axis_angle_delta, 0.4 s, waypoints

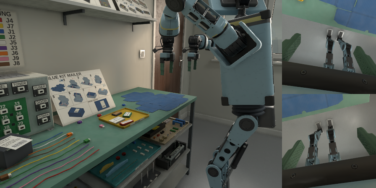R 339 -137 263, 0 0 -100, 0 -100 0, 110. L 387 192 272, 0 0 -100, 0 -100 0, 110. Base. Camera -149 1258 441, 55 -80 -26, -82 -57 0

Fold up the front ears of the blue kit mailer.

right position: 0.0 0.0 0.0
left position: 0.0 0.0 0.0
base: -0.3 -1.5 -0.4
